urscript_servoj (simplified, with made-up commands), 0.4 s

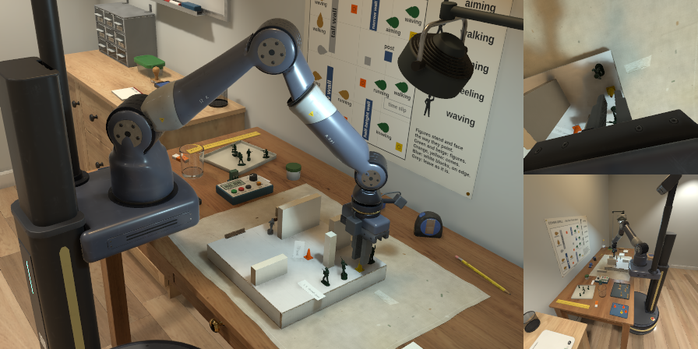R joints 47 62 73 -1 45 -44, 415 -386 84, -1 0 -100, -5 -100 0, 17. Torso joints 566. Base. Camera -451 -1126 861, 54 71 -45, 80 -60 2
servoj([0.8241, 1.0876, 1.2677, -0.0090, 0.7923, -0.7727])
rq_move(217)
set_torso([0.566])
set_base([0.000, 0.000, 0.0000])

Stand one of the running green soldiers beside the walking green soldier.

servoj([0.7709, 0.9191, 1.3495, -0.0077, 0.8785, -0.6919])
